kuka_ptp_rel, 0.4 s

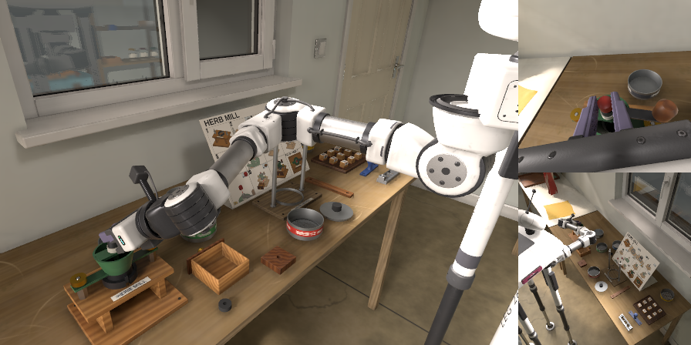R joints 21 91 -98 110 -152 89 98, 822 245 191, 87 -7 -49, -7 -100 1, 21. Torso joints 648. Base. Camera 372 637 590, 32 -84 -45, -93 -37 2

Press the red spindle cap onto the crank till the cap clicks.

PTP_REL {A1 -0.06, A2 -0.64, A3 -0.76, A4 -0.20, A5 -0.81, A6 -0.27, A7 0.40}
GRIP(0.0)
